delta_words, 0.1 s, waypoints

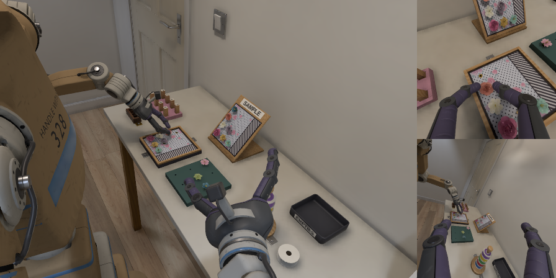R 53 345 377, -3 7 100, 90 -43 6, 126, tips 0 -74 146, 0 74 147. L -122 670 951, 66 74 8, 11 0 -99, 21, tips 0 19 146, 0 -18 147. Base. Camera 718, 3 60 80, 100 -5 0

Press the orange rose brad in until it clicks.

R right 0 tipaway 0 L left 1 up 1 tipaway 0 close 1i500500500 B501500500
